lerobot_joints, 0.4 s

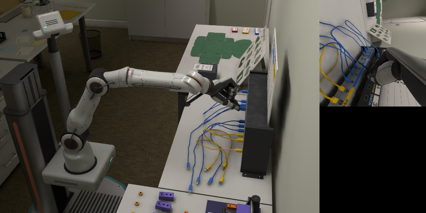R joints -6 21 72 34 54 -138, 818 190 196, 77 0 -64, 0 100 0, 0, tips 22 57 177, 23 79 178, 9 61 101, -14 57 90, -30 56 81. Torso joints 237. Base. Camera 846 -1270 1144, -22 81 -55, 97 24 -3
{"j1.pos": -5.5, "j2.pos": 21.1, "j3.pos": 71.7, "j4.pos": 34.5, "j5.pos": 53.9, "j6.pos": -138.3, "grip.pos": 0, "thumb_x.pos": 22.0, "thumb_y.pos": 56.5, "thumb_z.pos": 176.7, "index_x.pos": 23.2, "index_y.pos": 79.2, "index_z.pos": 178.4, "middle_x.pos": 8.9, "middle_y.pos": 61.4, "middle_z.pos": 100.7, "ring_x.pos": -14.0, "ring_y.pos": 57.0, "ring_z.pos": 89.7, "little_x.pos": -29.9, "little_y.pos": 56.5, "little_z.pos": 80.6, "t1.pos": 236.6, "forward.pos": 0.0, "left.pos": 0.0, "turn_left.pos": 0.0}

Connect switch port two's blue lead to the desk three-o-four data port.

{"j1.pos": -5.4, "j2.pos": 21.9, "j3.pos": 70.4, "j4.pos": 34.1, "j5.pos": 54.4, "j6.pos": -138.1, "grip.pos": 0, "thumb_x.pos": 22.7, "thumb_y.pos": 68.1, "thumb_z.pos": 173.2, "index_x.pos": 25.4, "index_y.pos": 67.2, "index_z.pos": 174.7, "middle_x.pos": 9.0, "middle_y.pos": 61.8, "middle_z.pos": 93.8, "ring_x.pos": -13.9, "ring_y.pos": 58.0, "ring_z.pos": 82.9, "little_x.pos": -29.8, "little_y.pos": 58.2, "little_z.pos": 75.0, "t1.pos": 236.6, "forward.pos": 0.1, "left.pos": -0.1, "turn_left.pos": 0.0}
